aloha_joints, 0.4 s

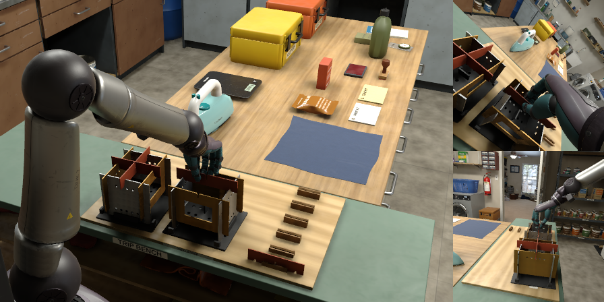R joints 36 11 28 116 36 18 -58, 526 -15 154, 10 -1 -100, 95 28 9, 0, tips 15 39 124, 21 51 126, 5 50 123, -13 47 122, -27 50 110. Torso joints 655. Base. Camera -379 -576 886, 75 40 -53, 49 -87 2
[0.622, 0.200, 0.493, 2.019, 0.634, 0.316, -1.015, 0.00, 0.015, 0.039, 0.124, 0.021, 0.051, 0.126, 0.005, 0.050, 0.123, -0.013, 0.047, 0.122, -0.027, 0.050, 0.110, 0.655, 0.000, 0.000, 0.000]

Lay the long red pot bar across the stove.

[0.638, 0.223, 0.513, 2.035, 0.661, 0.282, -1.053, 0.00, 0.015, 0.053, 0.119, 0.020, 0.041, 0.121, 0.004, 0.049, 0.123, -0.012, 0.046, 0.121, -0.027, 0.050, 0.110, 0.655, 0.000, 0.000, 0.000]
